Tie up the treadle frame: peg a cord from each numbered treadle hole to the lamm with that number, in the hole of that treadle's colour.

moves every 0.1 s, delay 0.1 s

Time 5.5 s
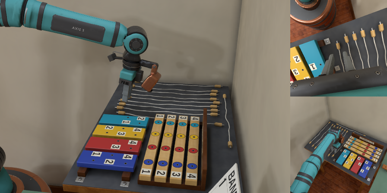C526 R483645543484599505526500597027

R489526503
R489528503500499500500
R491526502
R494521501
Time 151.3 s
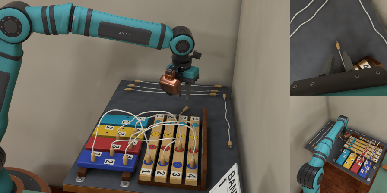C526 R538645547510598514583500445027

R501507503
R503516506
R504525509
R505528510
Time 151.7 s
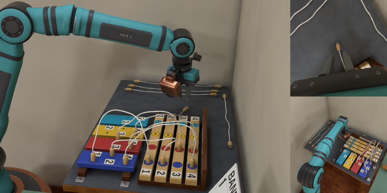C526 R539649548510598514583500445027

R503527508
R503523505
R500517503
R500512501
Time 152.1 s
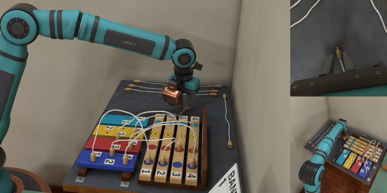C526 R541659551510598514583500445027

R499507501
R499502500
hold
R499498500500500500473
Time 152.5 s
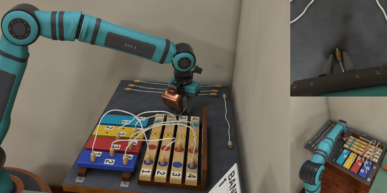C526 R541661551510598514583500445027

hold
hold
hold
R499497500
R499490500
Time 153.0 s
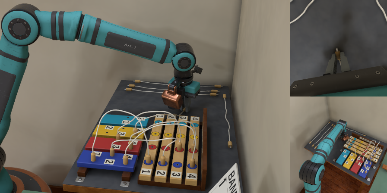C526 R541661551510598515583500445012

R499481500
R498473501
R498471501
R499479500
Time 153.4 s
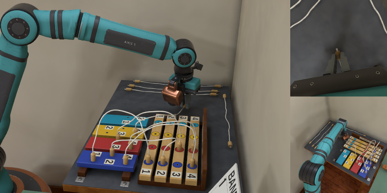C526 R541655551510598515583500445012

R499488500
hold
hold
hold
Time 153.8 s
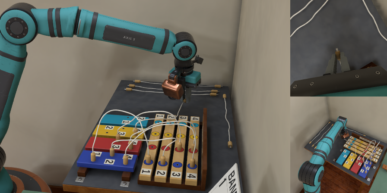C526 R541651551510598515583500445012

R499487497497498502500
R499475493494496504500
R499464484489494506500
R498462477486492508500
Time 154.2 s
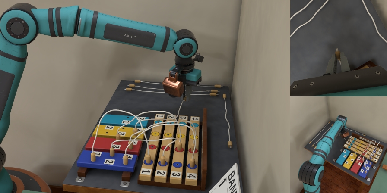C526 R541648550507599512585500447012

R498465469483490509500
R499471464482489509500
R499478460481489509500
R499484457481489508500
